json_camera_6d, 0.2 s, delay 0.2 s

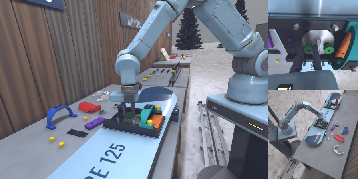R -8 93 531, 7 95 30, 98 -2 -17, 24. Base. Camera 325, -7 -95 -30
{"arm": {"position": [-0.008, 0.093, 0.531], "rotation": [0.158, -0.308, 0.938, 0.985, -0.019, -0.172], "gripper": 0.024}, "base": [0.000, 0.000, 0.000]}

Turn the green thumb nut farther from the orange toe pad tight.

{"arm": {"position": [-0.014, 0.096, 0.522], "rotation": [0.857, -0.210, 0.471, 0.512, 0.230, -0.828], "gripper": 0.001}, "base": [0.000, 0.000, 0.000]}
